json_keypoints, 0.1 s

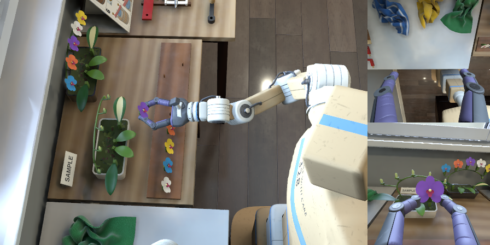R 540 -309 188, 98 -6 -21, -6 -100 1, 9, tips 0 -12 145, 0 13 146. L 453 280 389, 0 0 -100, 0 -100 0, 126, tips 0 75 146, 0 -74 147. Base. Camera 322 420 1664, 6 -43 -90, -100 -3 -5
{"right": {"points": [422.6, -301.8, 213.8, 540.5, -295.2, 188.2, 538.7, -323.7, 188.3], "thumb": [0.0, -12.3, 145.4], "index": [0.0, 12.8, 146.0]}, "left": {"points": [452.4, 279.5, 508.5, 452.9, 206.6, 388.5, 453.0, 352.7, 388.6], "thumb": [0.0, 74.5, 146.0], "index": [0.0, -74.1, 146.5]}, "base": [0.0, 0.0, 0.000]}

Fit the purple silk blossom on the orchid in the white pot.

{"right": {"points": [453.9, -267.5, 244.0, 571.6, -266.1, 218.5, 570.2, -286.1, 218.7], "thumb": [0.0, -1.8, 140.7], "index": [0.0, -4.1, 138.2]}, "left": {"points": [452.3, 279.7, 508.5, 452.8, 206.7, 388.5, 452.9, 352.8, 388.5]}, "base": [0.1, -0.2, 0.000]}
